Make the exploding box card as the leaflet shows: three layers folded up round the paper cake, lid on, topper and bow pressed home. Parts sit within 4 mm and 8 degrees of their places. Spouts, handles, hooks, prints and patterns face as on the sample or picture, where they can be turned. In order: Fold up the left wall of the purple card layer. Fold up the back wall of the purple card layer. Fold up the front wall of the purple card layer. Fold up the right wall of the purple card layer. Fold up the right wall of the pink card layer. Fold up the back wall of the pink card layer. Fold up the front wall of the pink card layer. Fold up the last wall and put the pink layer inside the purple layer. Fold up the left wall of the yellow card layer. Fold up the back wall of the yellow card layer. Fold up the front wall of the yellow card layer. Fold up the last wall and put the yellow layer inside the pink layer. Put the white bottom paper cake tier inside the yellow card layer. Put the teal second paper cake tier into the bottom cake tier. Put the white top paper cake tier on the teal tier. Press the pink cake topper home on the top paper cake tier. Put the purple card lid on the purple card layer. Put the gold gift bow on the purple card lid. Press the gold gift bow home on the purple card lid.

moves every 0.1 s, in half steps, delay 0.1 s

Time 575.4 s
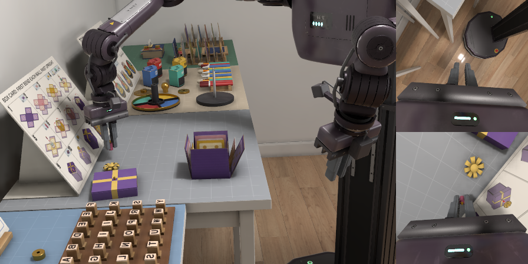C522 R432626561500600501419500441010e480525611 L562610462489594533588493546012e642528436

R554432483e509470520
R582460473e509484520
R597482468
R600492465
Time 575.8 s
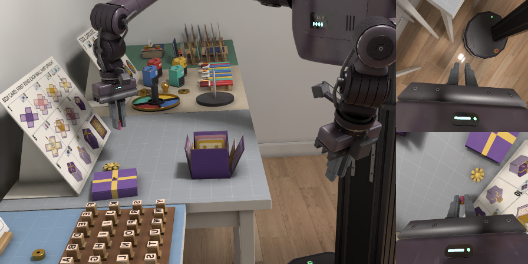C522 R445613556499600501419500441010e482522617 L562611462489594533588494546012e642529436

R600500465
R600502465
R600502467
R600500467
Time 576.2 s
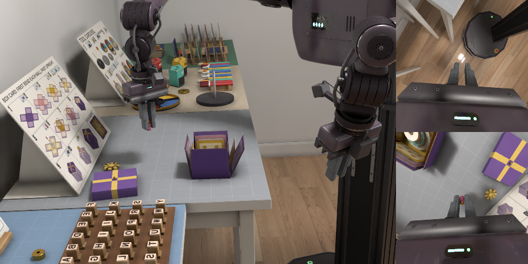C522 R466613548499600501419500441010e481522616 L562610462489594533588494546012e642529436

R600500465e489494466
R600502465e487490454
R598502466e487492446
R593500470e489496443
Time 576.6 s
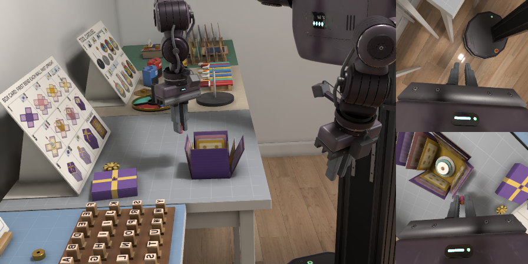C522 R488614541499600501419500441010e479521607 L562611462489594533588494546012e642528436

R573500476
R546500485
R522498495
R507498500
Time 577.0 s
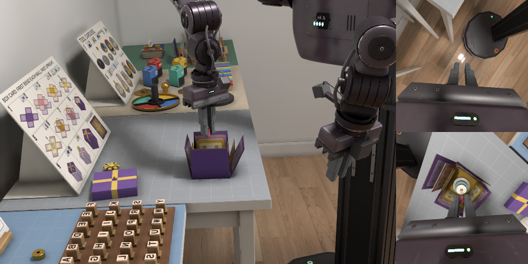C522 R502614536500600501419500441010e478521600 L562611462489594534588494546012e642528436

hold
hold
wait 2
R499500502
hold
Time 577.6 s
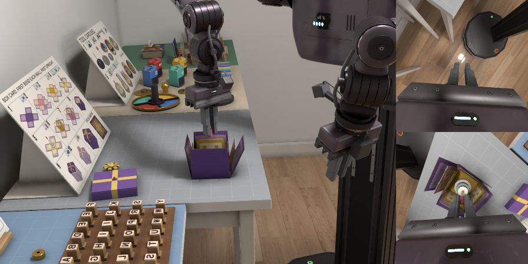C522 R502614536500600501419500441010e478521600 L562611462489594534588494546012e642528436

R501500503
hold
hold
R501508503
R499520504
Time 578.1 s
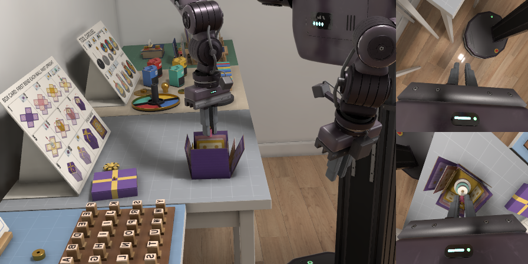C522 R502614536500600501419500441010e478521600 L562610462489594533588494546012e642528436

R498532503
R498536503
R499530504
R502518501
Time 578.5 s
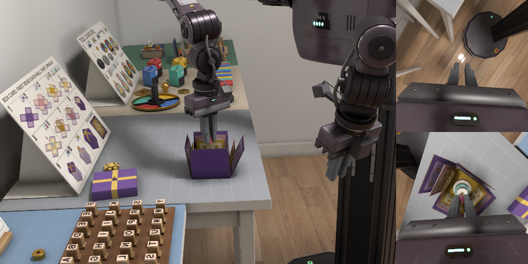C522 R501622536500600501419501441010e477524599 L562611462489594533588494546012e642528436

R502508501
hold
hold
R502500501
R502502501
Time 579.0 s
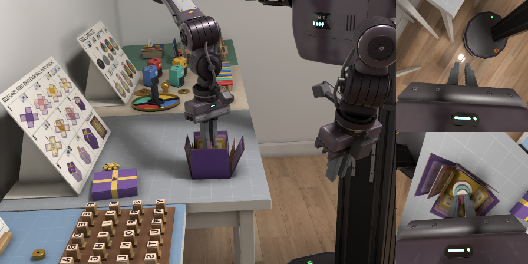C522 R501623536500600501419500441010e477525599 L562610462489594533588494546012e642528436

R502504501
R502506501
hold
hold
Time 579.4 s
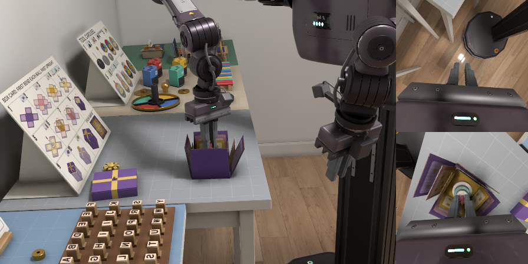C522 R501625536500600501419500441010e477526598 L562611462489594533588494546012e642528436

hold
R501502503
R501506503
R502508501
R502508501
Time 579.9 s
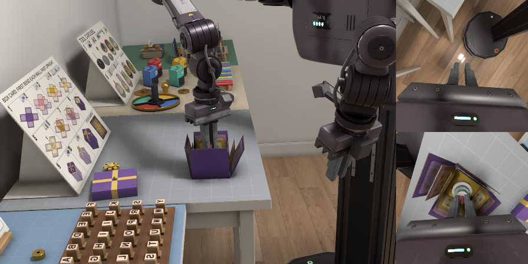C522 R501625536500600501419500441010e477526598 L562610462489594533588494546012e642528436

R502510501
R501512503
hold
hold
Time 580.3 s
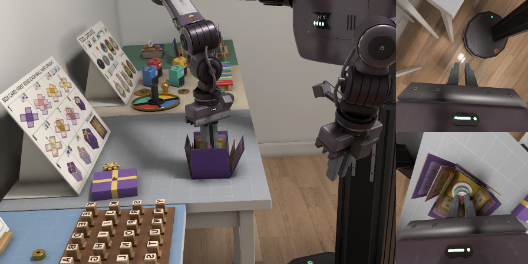C522 R501626536500600501419500441010e477526598 L562610462489594533588494546012e642528436

R501508503
R501502503
R501494503e501490496
R501486503
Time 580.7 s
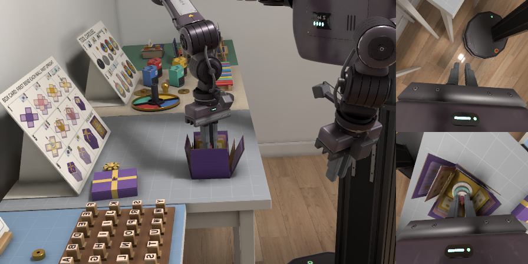C522 R501625536500600501419500441010e477525598 L562611462489594534588493546012e642528436

R503484502
R503486502
R502490501
hold
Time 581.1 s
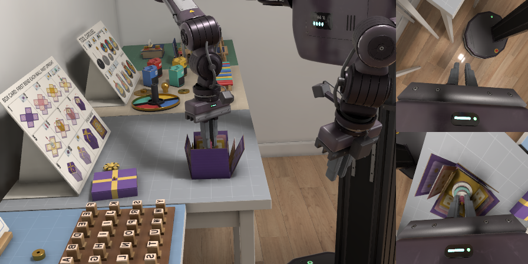C522 R501623536500600501419500441010e477524599 L562610462489594533589494546012e642528436

hold
hold
hold
R502504501
R502510501
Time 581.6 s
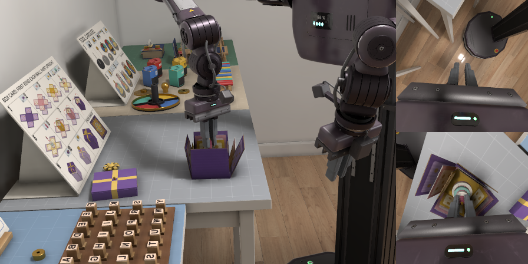C522 R501623536500600501419500441010e477524598 L562610462489594533588494546012e642528436

R502512501
R502510501500500500511
hold
R502500501
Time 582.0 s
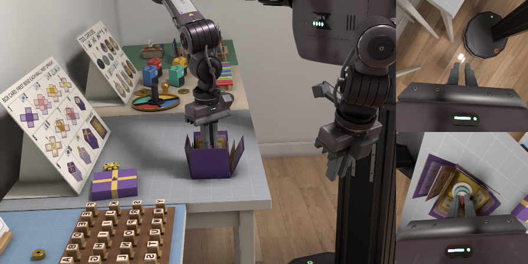C522 R501625536500600501419501441010e477525598 L562611462489594534588494546012e642528436

hold
hold
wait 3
R502486501
R502470501500500500540
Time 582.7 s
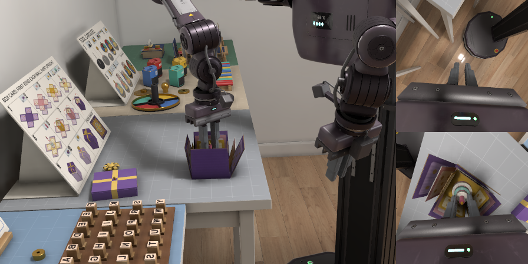C522 R501625536500600501419501441021e477525598 L562611462489594534588494546012e642528436

R496448499499502502540
R483438496500504500540
R452454485500510500540e504466501
R423480476500518500540e503470488
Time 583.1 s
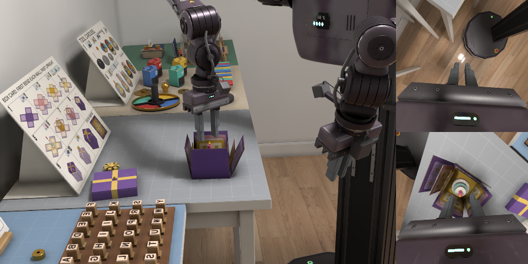C522 R498614535500600501418500443048e478519600 L562610462489594533589494546012e642528436

R407494470500522500540e500484481
R404498471500522500540
R406498472499522502500
R408498473499522502500
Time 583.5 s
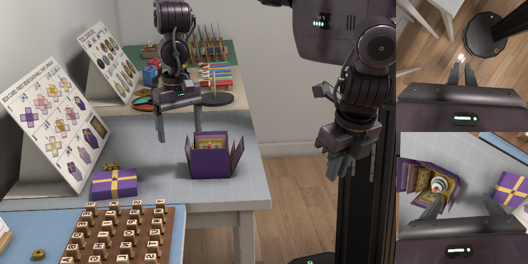C522 R478613528500600501410501457106e478517596 L562611462489594534588494546012e642528436

R408498473500522500500
R407498470500522500500
R407502470499522502500e502502439
R410508473501520503500
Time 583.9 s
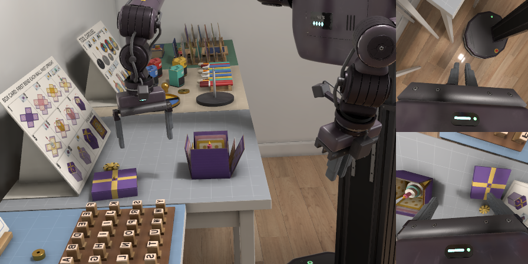C522 R457613522501600501404501473110e478518586 L562610462489594533588494546012e642528436

R424526477501518503500
R442546483499514502500
R467548493499508502500
R490538501
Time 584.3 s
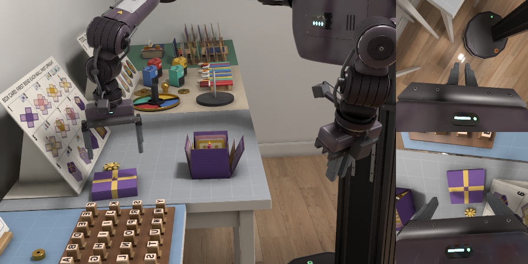C522 R441620517500600501401500485110e479524575 L562611462489594534588494546012e642528436

R502520504
hold
hold
hold
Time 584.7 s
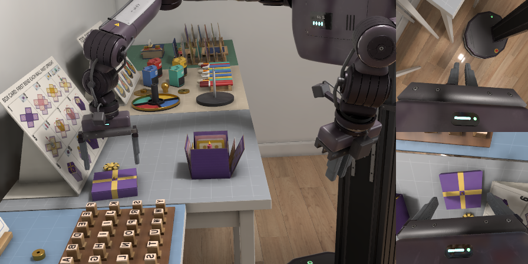C522 R441624517500600501401500485110e479526575 L562610462489594533588494546012e642528436

R504508505498500506500
R506520506498500513500
R507534507497500515500
R507542507497500515500
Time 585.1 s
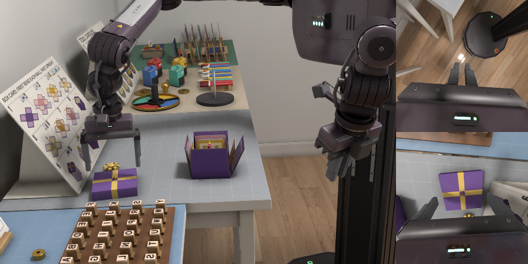C522 R441627517493600500401494485110e478527578 L562611462489594534588494546012e642528436

R504534505498500511500
R502520501
R493508500
R487502501
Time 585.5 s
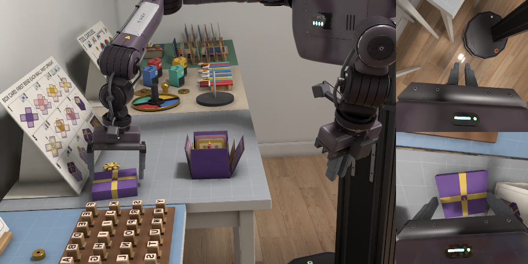C522 R442634518488599499402488485110e478530579 L562610462489594533588494546012e642528436

R492502502501500496500
R497504501502500489500
R501506503502502487500
R502506501502500487500
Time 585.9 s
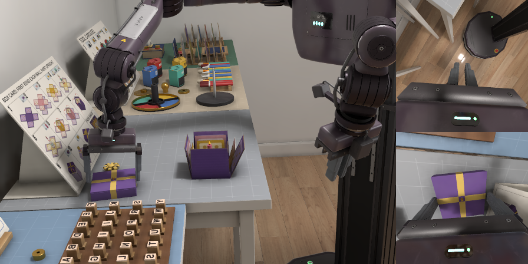C522 R440635518493600500401493486110e479531575 L562610462489594533588494546012e642528436

R502510501502500489500
R503514502502500494500
R503508502
hold
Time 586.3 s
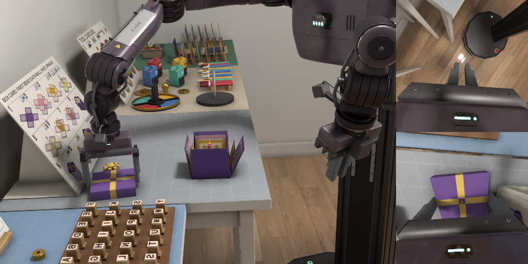C522 R440638518500600501401500486110e480534571 L562611462489594534588494546012e642528436

R503498502
R503498502500500500494
hold
hold
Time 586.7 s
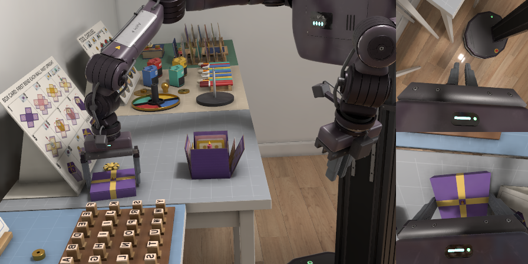C522 R440638518500600501401500486110e480534571 L562610462489594533588494546012e642528436

hold
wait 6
R502500504
hold
hold
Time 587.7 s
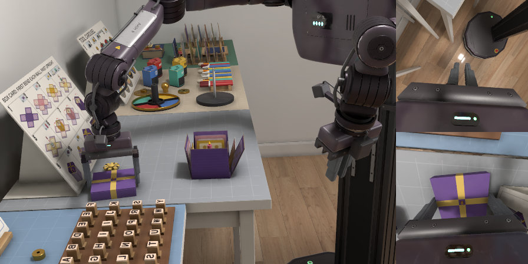C522 R440638518500600501401500486107e480534571 L562611462489594533588494546012e642528436

R502490504 L491502518502498501538
R502476504 L478508538504496505500
R502452501 L462516561508492510500
R506432502 L449520581511490512500
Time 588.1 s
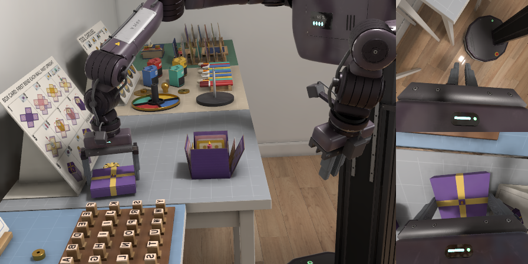C522 R440633518500600501401500486107e479531573 L557613470485592536587495549013e640531436

R519422508498502499500 L443522592513488513500
R537424517498504496500 L442522593513488513500
R560444529496506495500 L440522592513488513500e451536502
R581464536494508494500e495482573 L440522592513488513500e447536504
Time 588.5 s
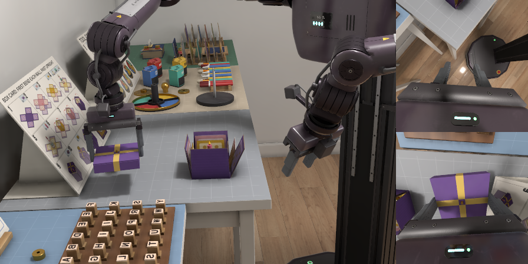C522 R448618521501600499401501488107e477523585 L544618490473586543583498556050e631538436

R591476540495508492500e500490574 L440524592513488513500e447542508
R591482540494508491500e505498570 L441524590513486513500e446546513
R592486539494508491500 L442522589512486515500
R592484539493508493500 L444520585510488514500
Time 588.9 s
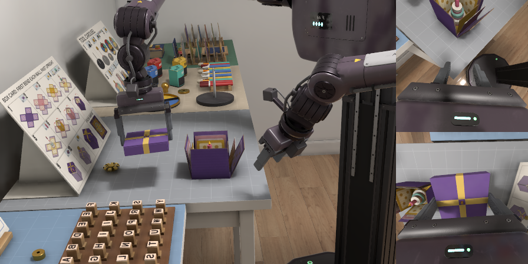C522 R467614530506600494400506494107e478522603 L531623510461579548577500564050e619548438

R594484540494508494500 L457516565508492510500
R594486540495510492500 L473510542507494507500
R591486536495508492500 L487504520
R585486534495508492500
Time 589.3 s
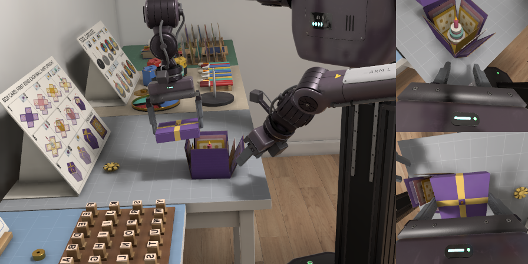C522 R487610538510599489401510501107e482524617 L523626520455574550574500567050e613555442

R566488527497506493500
R543492518498504496500
R519496508
R506498502498500499500
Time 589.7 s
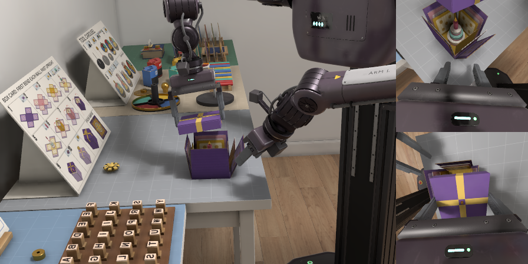C522 R496609543512598487401513504107e484526624 L523626520455574550574500567050e613555442

hold
hold
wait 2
R504498498 L506498499
Re498492489
